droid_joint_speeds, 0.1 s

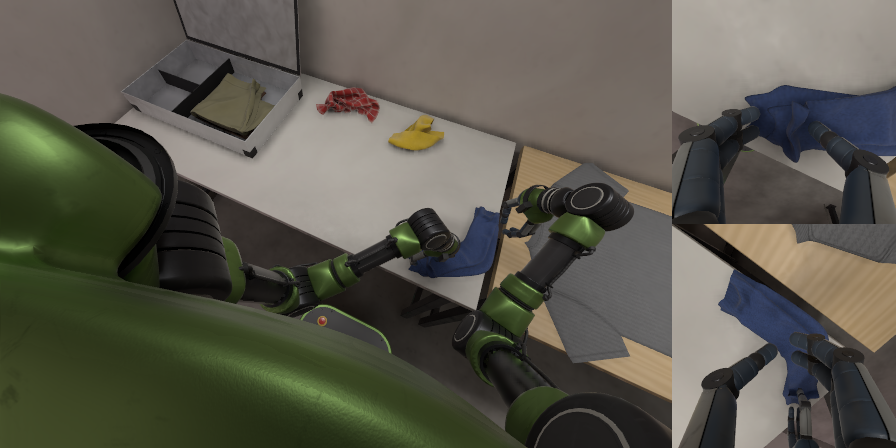R joints 13 18 107 31 -96 139, 578 -279 132, 0 0 -100, -77 -64 0, 14, tips 0 -16 146, 12 15 147, -12 15 147. L joints -42 7 104 14 -73 159, 425 -120 33, 0 0 -100, 46 -89 0, 53, tips 0 36 145, 12 -34 147, -12 -34 147. Torso joints 598. Base. Head 26 64. Camera 89 25 782, 39 19 -90, 44 -90 0

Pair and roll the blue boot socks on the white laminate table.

[0.00, 0.00, 0.00, 0.00, 0.00, 0.00, 0.89, 0.000, 0.000, 0.000, 0.000, 0.000, 0.000, 0.000, 0.000, 0.000, 0.00, -0.01, -0.01, 0.00, 0.02, -0.01, 0.58, 0.000, 0.000, 0.000, 0.000, 0.000, 0.000, 0.000, 0.000, 0.000, 0.000, 0.000, 0.000, 0.00, 0.00, 0.00]
